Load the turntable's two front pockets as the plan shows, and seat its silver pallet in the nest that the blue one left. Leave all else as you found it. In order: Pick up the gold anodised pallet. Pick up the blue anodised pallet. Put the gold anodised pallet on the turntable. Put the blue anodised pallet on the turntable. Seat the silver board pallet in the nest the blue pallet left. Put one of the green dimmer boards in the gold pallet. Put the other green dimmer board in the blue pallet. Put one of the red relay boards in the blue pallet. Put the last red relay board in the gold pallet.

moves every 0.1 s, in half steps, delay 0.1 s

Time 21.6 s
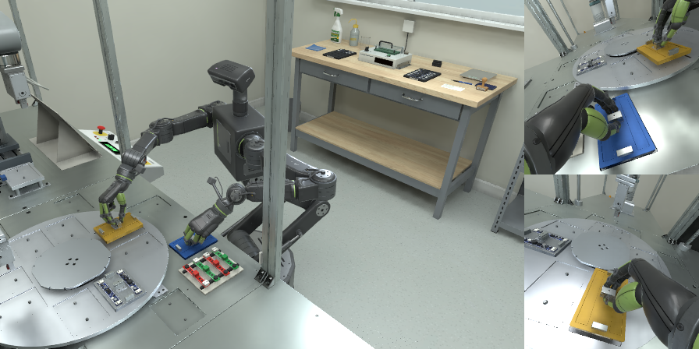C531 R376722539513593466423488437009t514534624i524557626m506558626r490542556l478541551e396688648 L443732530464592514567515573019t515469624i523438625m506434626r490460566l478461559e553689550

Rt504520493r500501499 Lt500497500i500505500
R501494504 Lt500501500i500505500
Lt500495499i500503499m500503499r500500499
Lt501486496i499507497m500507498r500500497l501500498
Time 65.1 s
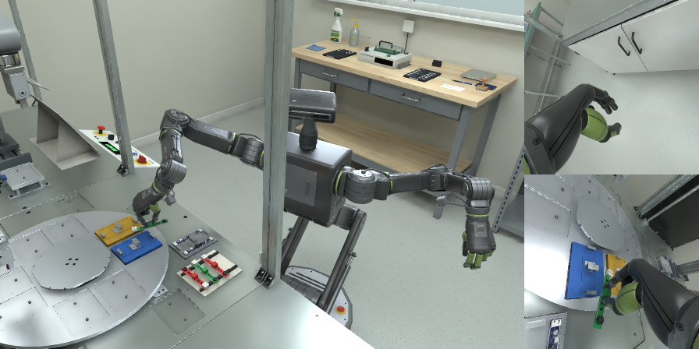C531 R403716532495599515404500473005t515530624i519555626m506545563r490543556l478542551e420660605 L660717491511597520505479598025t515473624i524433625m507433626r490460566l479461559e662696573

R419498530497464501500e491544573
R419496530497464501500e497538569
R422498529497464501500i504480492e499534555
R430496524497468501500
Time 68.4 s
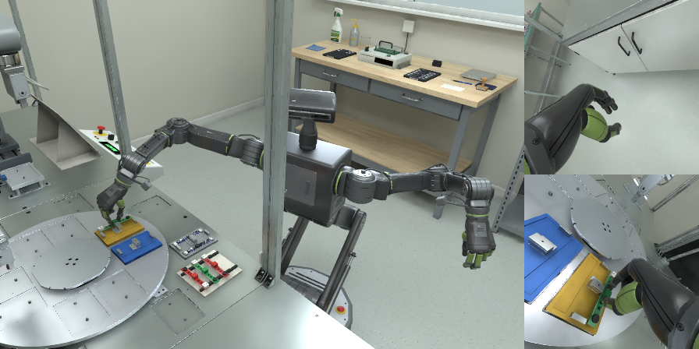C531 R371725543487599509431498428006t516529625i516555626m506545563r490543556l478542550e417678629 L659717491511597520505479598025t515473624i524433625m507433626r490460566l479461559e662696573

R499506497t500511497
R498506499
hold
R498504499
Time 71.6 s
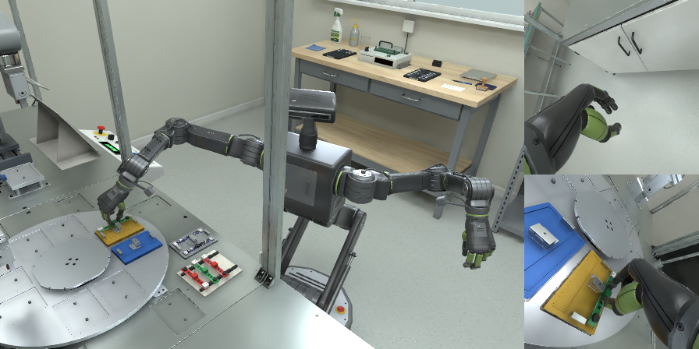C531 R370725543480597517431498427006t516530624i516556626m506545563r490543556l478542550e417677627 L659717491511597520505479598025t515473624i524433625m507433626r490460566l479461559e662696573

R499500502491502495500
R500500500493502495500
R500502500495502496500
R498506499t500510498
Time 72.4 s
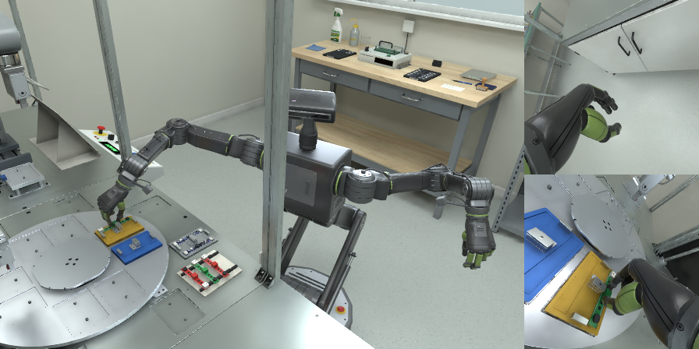C531 R370727543484598511430496429006t515530625i516556626m506545563r490543556l478542550e417679629 L659717491511597520505479598025t515473624i524433625m507433626r490460566l479461559e662696573

R497502501503500503500
R498502499504500506500
R501502496510500508500
R502502494513500511500
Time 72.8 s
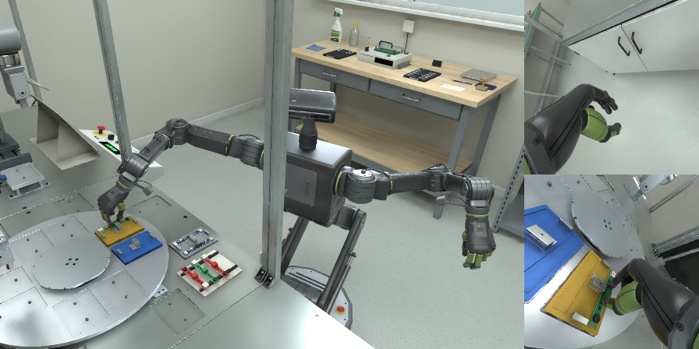C531 R370727544482598512430496429006t515530625i516556626m506545563r490543556l478542550e417679629 L659717491511597520505479598025t515473624i524433625m507433626r490460566l479461559e662696573

R501502496
R501502498503500503500
hold
hold
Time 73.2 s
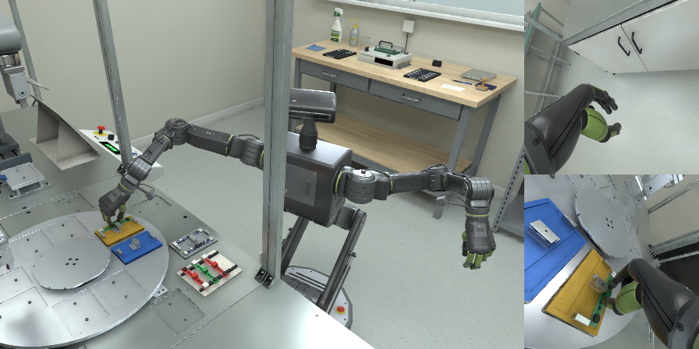C531 R370727543477596518430496429006t515530625i516556626m506545563r490543556l478542550e417678626 L660717491511597520505479598025t515473624i524433625m507433626r490460566l479461559e662696573

R498500499t501508498i501492497
Rt500503499i500497499
R498498499t500499500i500501500
Rt500497500i500503500
R499496497t500495500i500505500
R499492497t500490500i499515499m500499505r500498504l501498502
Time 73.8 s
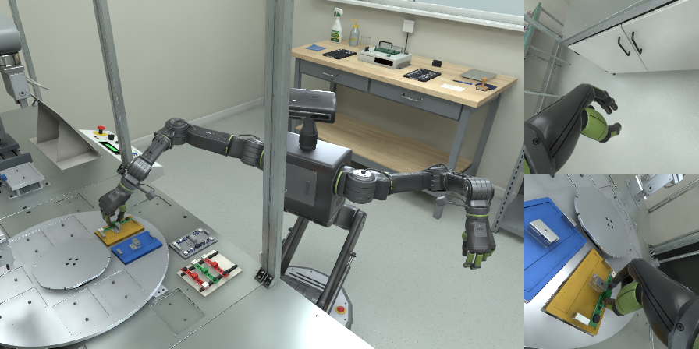C531 R370727544477596518430497429009t515527625i516558626m506545563r490543556l478542550e417678626 L659717491511597520505479598025t515473624i524433625m507433626r490460566l479461559e662696573

R501484498t500494500i499512499m500499504r500499503l501498505
R501474498t500501500i499507500m500499507r500498507l500499504
R503460497500502500500i500501500m500499506r500499504l500499506
R509454493500506500500i500499500m500500506
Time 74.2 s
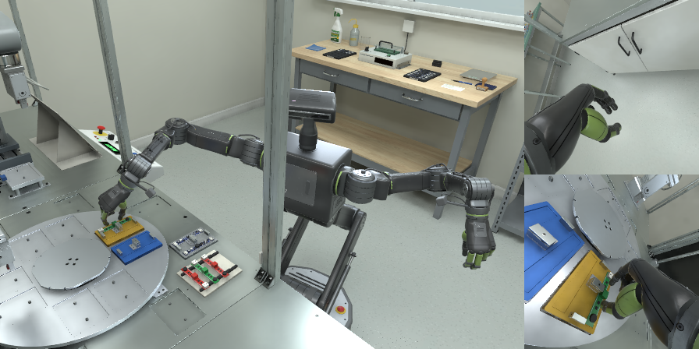C531 R371724543477596518430496429021t515521625i515570625m506544567r490541560l478540554e417677627 L659717491511597520505479598025t515473624i524433625m507433626r490460566l479461559e662696573

R520466486498510499500m500499503r500500502l501500504
R531482479498516499500m500500502r500500502l501500502
R544494471496524499500r500500502
R555500465496532499500r500500502
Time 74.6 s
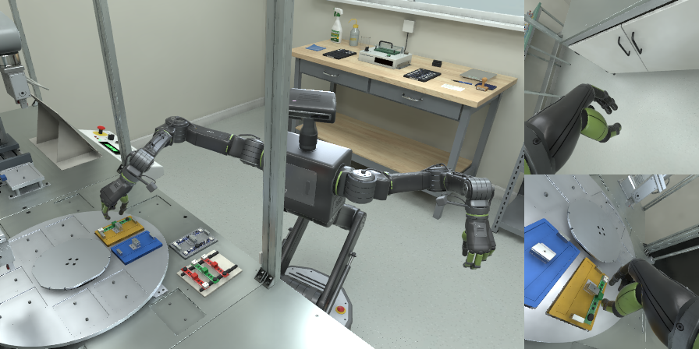C531 R375716541478596518425496434017t515524625i515570626m507543573r490540564l479539559e417674624 L660717491511597520505479598025t515473624i524433625m507433626r490460566l479461559e662696573

R563502461496536499500e501470445
R566502458494536500500e503468437
R568502459494536500500e505472432
R568502459494536498500e507478426
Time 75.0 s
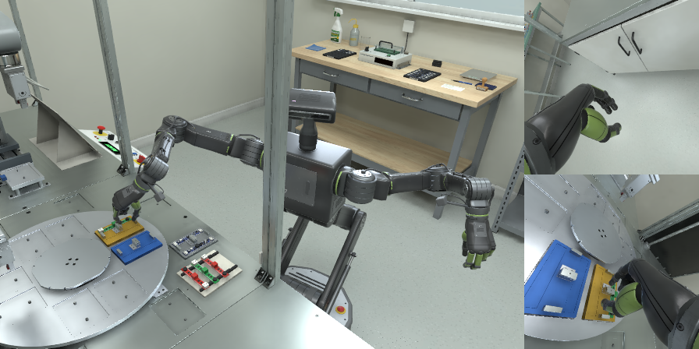C531 R388717533483597518411493455017t515524625i515570626m507543574r490540566l479539560e417669613 L660717491511597520505479598025t515473624i524433625m507433626r490460566l479461559e662696573

R565502460494536498500e513478424
R565502460494536498500e517478423
R565502460494536498500
R566502458494536498500
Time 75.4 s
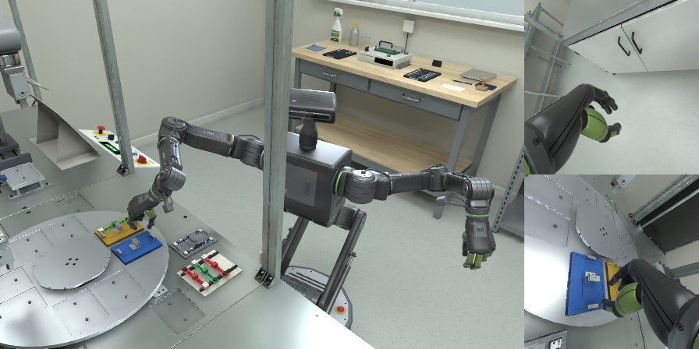C531 R403717524489598517402492480017t515524625i515570626m507543574r490540566l479539560e419664597 L660717491511597520505479598025t515473624i524433625m507433626r490460566l479461559e662696573

R565502460494538498500e529488419
R567502460494538498500e542472419
R567502460496536501500e550464425
R568500459494536500500e554470426
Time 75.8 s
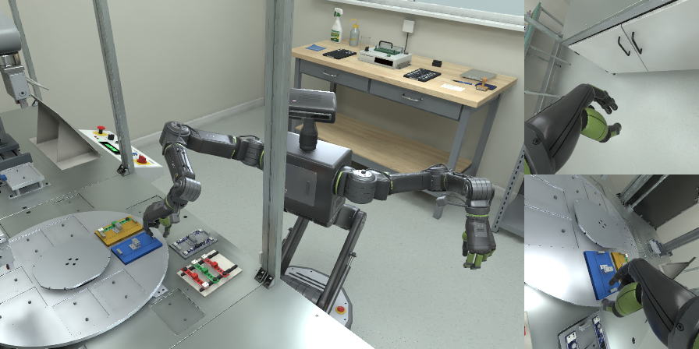C531 R418717516494599514401493508017t515524625i515570626m507543574r490540566l479539560e426660580 L660717491511597520505479598025t515473624i524433625m507433626r490460566l479461559e662696573

R567502460494536498500e557476431
R565500462494536498500e555484435
R565500462494536500500e556492437
R567502460494536500500e560496439
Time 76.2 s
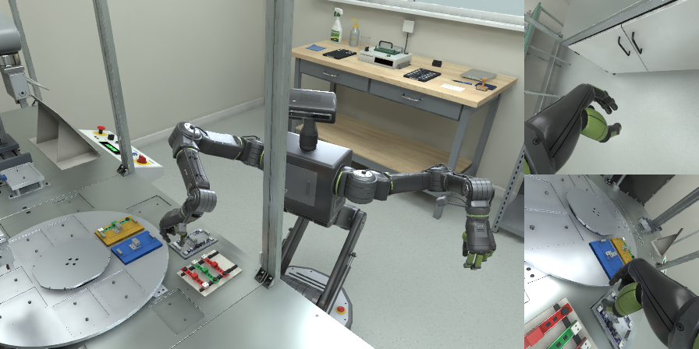C531 R433718507497599510406494535017t515524625i515570626m507543574r490540566l479539560e438655564 L660717491511597520505479598025t515473624i524433625m507433626r490460566l479461559e662696573

R565502462494536498500e559502443
R562500463494534498500e555508447
R555502466494530498500
R548502473496526499500
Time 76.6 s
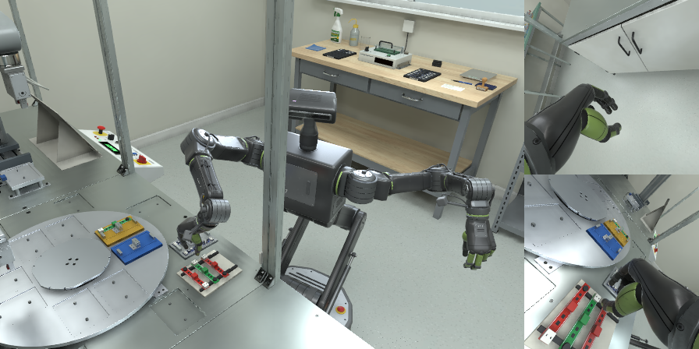C531 R448718498500600506419497558017t515524625i515570626m507543574r490540566l479539560e450655552 L660717491511597520505479598025t515473624i524433625m507433626r490460566l479461559e662696573

R537508479496520499500
R527514484496516499500
R514516490
R504518495500504500500
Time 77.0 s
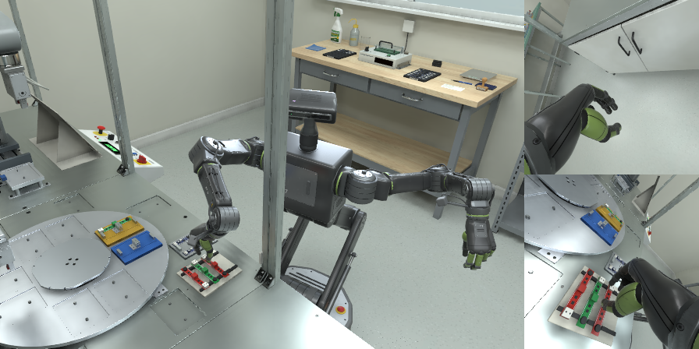C531 R457720493501600502429499571017t515524625i515570626m507543574r490540566l479539560e456659546 L660717491511597520505479598025t515473624i524433625m507433626r490460566l479461559e662696573

hold
hold
hold
hold
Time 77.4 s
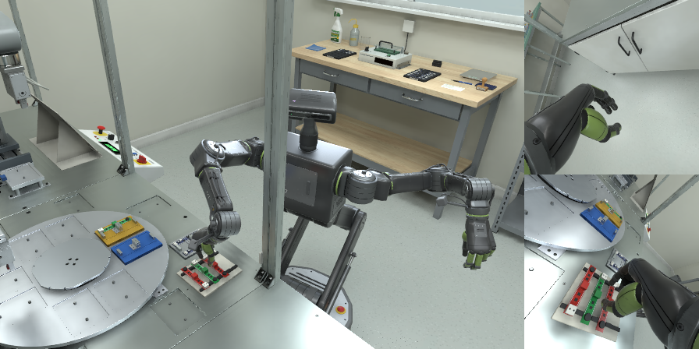C531 R458722492501600502431499572017t515524625i515570626m507543574r490540566l479539560e457661545 L660717491511597520505479598025t515473624i524433625m507433626r490460566l479461559e662696573

hold
R497500501
R497500503
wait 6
R498508495497498501500
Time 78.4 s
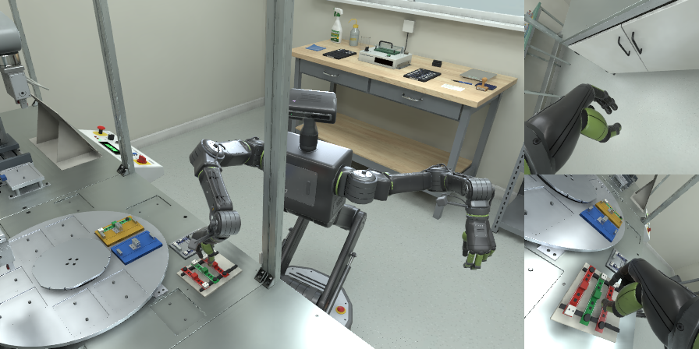C531 R457722493501600502431499572017t515524625i515570626m507543574r490540566l479539560e457661545 L660717491511597520505479598025t515473624i524433625m507433626r490460566l479461559e662696573

R496516492497496501500
R496524492499496502500
R494528492499496502500
R496526494
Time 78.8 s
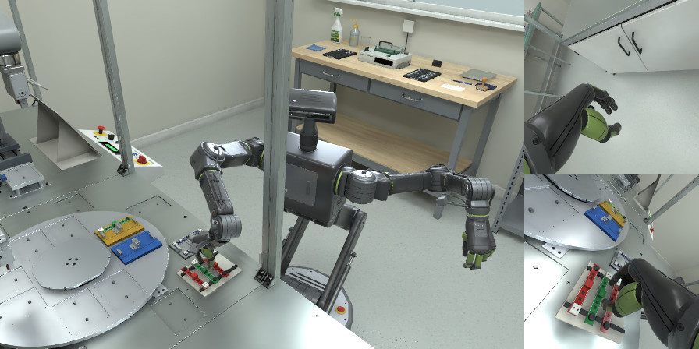C531 R457726491500600501429499570017t515524625i515570626m507543574r490540566l479539560e457662544 L660717491511597520505479598025t515473624i524433625m507433626r490460566l479461559e662696573

R498522499
R499516502
R498508499
hold
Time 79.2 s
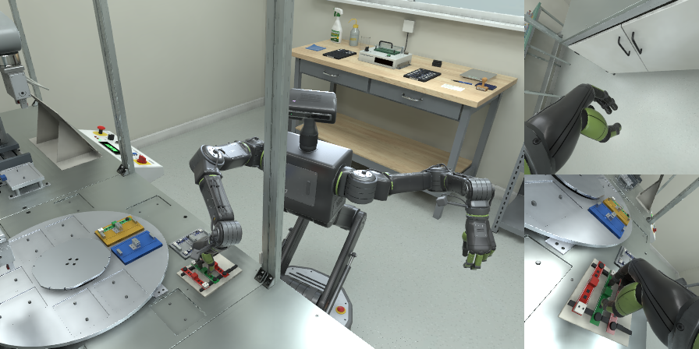C531 R457730491499600501428499570017t515524625i515570626m507543574r490540566l479539560e457665543 L660717491511597520505479598025t515473624i524433625m507433626r490460566l479461559e662696573

R498500499
R497500501
hold
Rt500506500i500495500
hold
Rt500506500i500494500
Rt500505500i500494500
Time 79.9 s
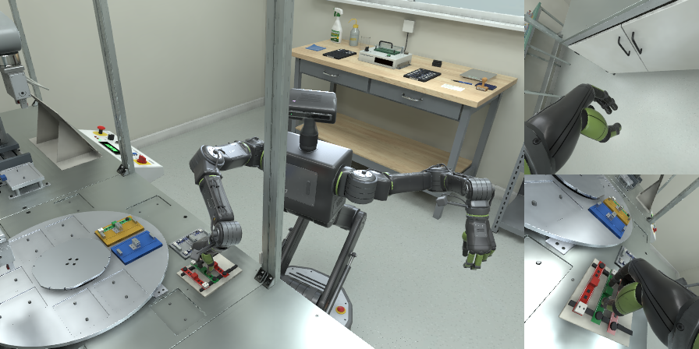C531 R457730491499600501428499570012t515528625i515566626m507543574r490540566l479539560e457665543 L660717491511597520505479598025t515473624i524433625m507433626r490460566l479461559e662696573

Rt500505500i500494500
Rt500505500i500499500
Rt500506500
Rt501507497i502491497l500500499
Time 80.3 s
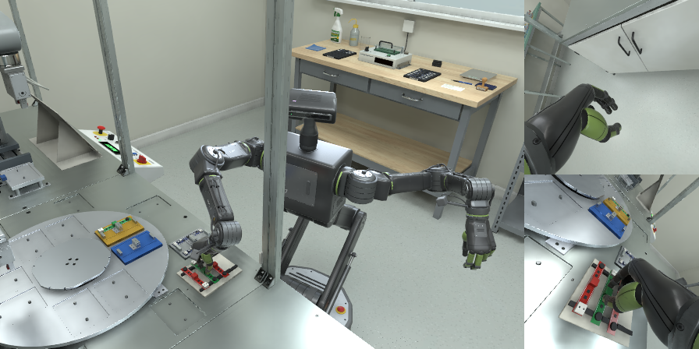C531 R457730491499600501428499570005t515533625i515562626m507543574r490540566l479539560e457665543 L660717491511597520505479598025t515473624i524433625m507433626r490460566l479461559e662696573

Rt501513495i503482494m500500497r500500497l500500498
Rt502518492i504476491l501500497
Ri503479492m500500497r500500497
R498492499t502520493m500500497r500500497l501501497
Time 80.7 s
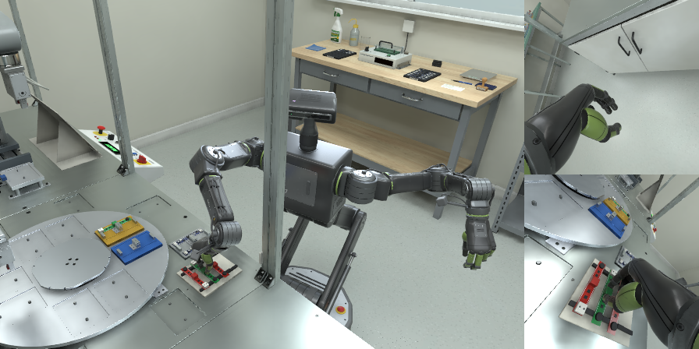C531 R457730491499600501428499570002t515534624i516559625m507543572r490540563l479539558e457665543 L660717491511597520505479598025t515473624i524433625m507433626r490460566l479461559e662696573

R498480499i503481493m500500497
R496466501500498500500m500500497r500500497l500500498
R492458504500494500500m500500497r500500497l500500498e502472511
R485464507498488499500e494470517
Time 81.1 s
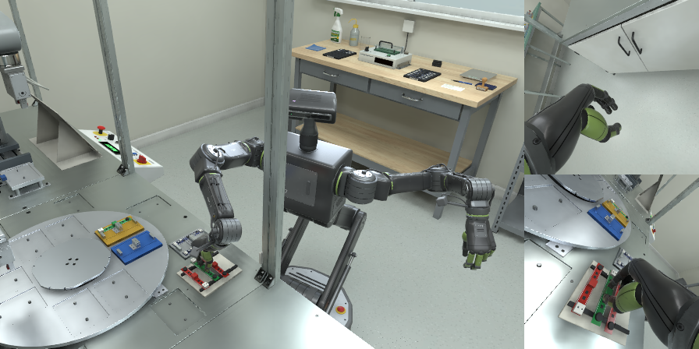C531 R456726491499600501428499569002t515534624i516559625m507544568r490540560l479540555e457663544 L660717491511597520505479598025t515473624i524433625m507433626r490460566l479461559e662696573

R477476511498482499500m500500497r500501498l500501498e484474522
R467490514498476499500
R461496514498470499500
R456498516498468499500m500501498r499501499l500501499
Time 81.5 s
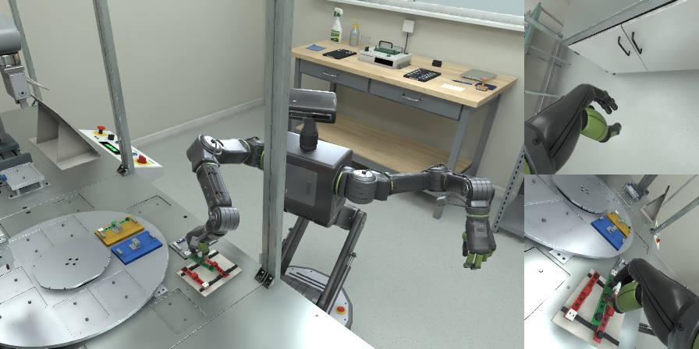C531 R452721493499600500420500559002t515534624i516559625m507544565r490541558l479540552e453658549 L660717491511597520505479598025t515473624i524433625m507433626r490460566l479461559e662696573

R453496517497464501500
R453496519497462501500
R453496519498462499500r500501499e460482552
R451496518498464499500e462484552
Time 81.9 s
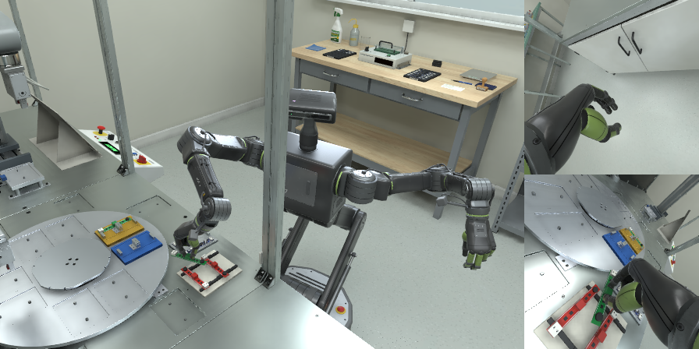C531 R443720496499600499407500536003t515534624i516559625m507545563r490542557l478541552e444654558 L660717491511597520505479598025t515473624i524433625m507433626r490460566l479461559e662696573

R451496518497464501500e461490556
R451498518496462501500e460496558
R451498518496462499500e461498560
R451496518498462499500
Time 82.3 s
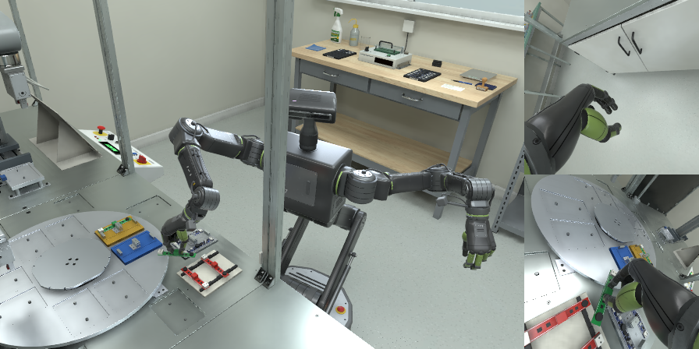C531 R433720500499600497400500509003t515534624i516559625m507545563r490542556l478541551e436652570 L660717491511597520505479598025t515473624i524433625m507433626r490460566l479461559e662696573

R453496517498462499500
R453496519497464501500
R451496518496464501500
R451496518496462499500
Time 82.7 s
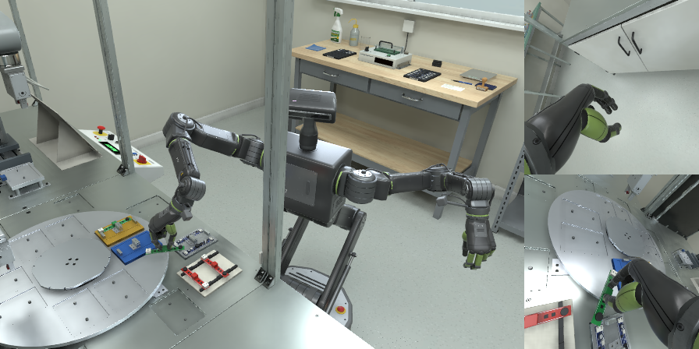C531 R423719504500600496402500481003t515534624i516559625m507545563r490542556l478541551e428654583 L660717491511597520505479598025t515473624i524433625m507433626r490460566l479461559e662696573

R452498517498462499500e466536564
R452496517497464501500
R451498518497464501500
R454496515496466499500
